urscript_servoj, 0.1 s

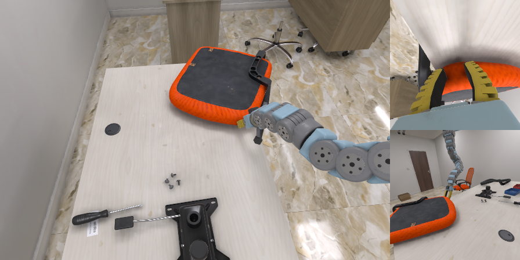R joints 0 -5 -16 25 -40 -16 15, 520 56 47, 54 -16 -82, 27 96 -1, 41. Torso joints 451. Base. Camera 47 593 854, 54 -32 -78, -52 -85 -2
servoj([0.0023, -0.0828, -0.2713, 0.4277, -0.6905, -0.2855, 0.2658])
rq_move(141)
set_torso([0.451])
set_base([0.000, 0.000, 0.0000])

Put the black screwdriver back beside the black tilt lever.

servoj([0.0118, -0.0768, -0.2682, 0.4258, -0.6859, -0.2841, 0.2703])
rq_move(146)
set_base([0.000, 0.000, 0.0002])
